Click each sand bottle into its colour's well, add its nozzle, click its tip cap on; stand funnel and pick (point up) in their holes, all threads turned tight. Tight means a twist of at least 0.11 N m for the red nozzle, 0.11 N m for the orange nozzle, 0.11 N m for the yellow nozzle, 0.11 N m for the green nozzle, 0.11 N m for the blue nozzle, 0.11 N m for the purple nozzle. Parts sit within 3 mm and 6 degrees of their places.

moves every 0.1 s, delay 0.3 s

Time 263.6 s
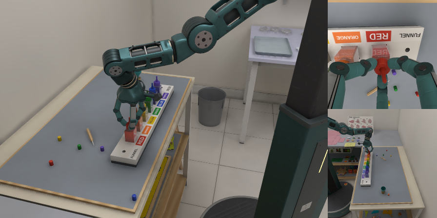C532 R471648461489599493417487446021t500481651i516509651m484509651e525568467

R500499499499556500500
R500499499500556500500
R499499499500557500500
R499499499500557501500
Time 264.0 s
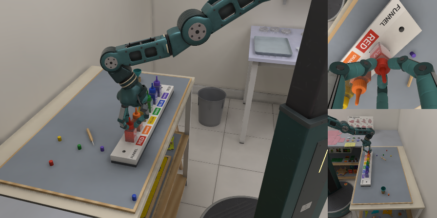C532 R471648461488599503403487523021t500481651i516509651m484509651e525569471

R499499500500556501500
R499499500500556501500
R499499500499557500500
R499499500500557500500
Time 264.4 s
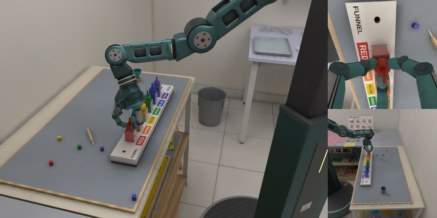C532 R471648461493599512449487585021t500481651i516509651m484509651e532578475

R499499500500556500500
R499499500500556501500
R500499501500555501500
R500499501500550501500i465479471m536479470
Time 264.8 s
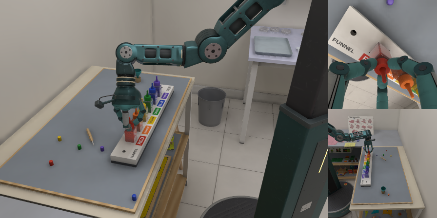C532 R471648461504599513526487596021t500481651i516509651m484509651e540586475

R500499501500542500500
R500498500500526500500
hold
hold
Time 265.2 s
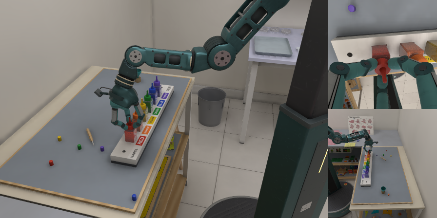C532 R471648461511599507583487554021t500482651i516509651m484509651e546590474

R501499501501502500500t500527483i465479471m535479471
Rt500526484i466479472m534479472
hold
R501499501500503500500t500525484i466480473m534480473
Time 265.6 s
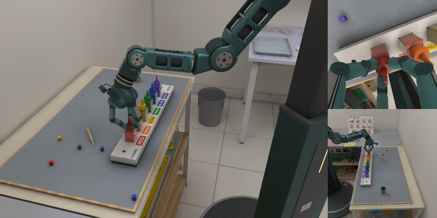C532 R471648461512599505590487542020t500483650i517510651m484509651e546590473

R501499501500509500500
R501499501500515500500
R501499501500513500500
hold
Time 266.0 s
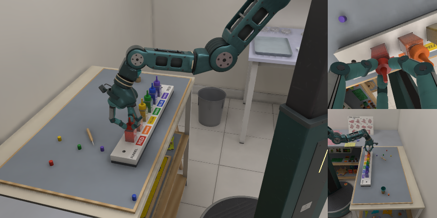C532 R471648461512599505591487539021t500483650i517510651m483510651e546590473

hold
Rt500520489i473484481m528484480
R502498500t500507497i490494495m511494495
Rt500499500i500500501m499500500
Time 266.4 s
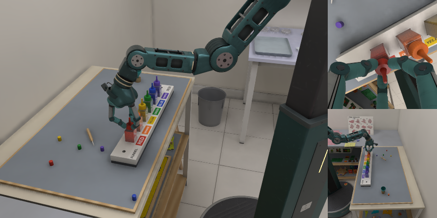C532 R471648461512599503595487529021t500483650i517510651m483510652e546590473

R501497500i501500500m499501500
R500489500501501500500t500500499i501501499m498501500
R500479501501500500500t500500499i501501499m498501500
R500473501501499500500t500499499
R500473501t500497501i503502501m497502500
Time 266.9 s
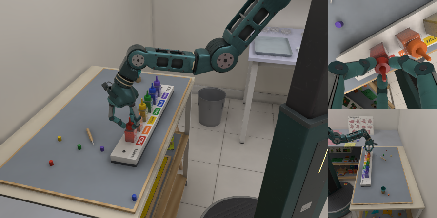C532 R471646461512599504595487528026t500479651i518511652m481511652e546590473

R500474501501499500500t500496501
R500476501t500496502
R500484501500499500500
Rt500498501i501501501
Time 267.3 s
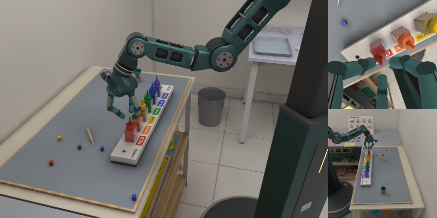C532 R471635462512599505595487529031t500477651i521512652m479512652e545589473

hold
hold
B501500503
B502500511
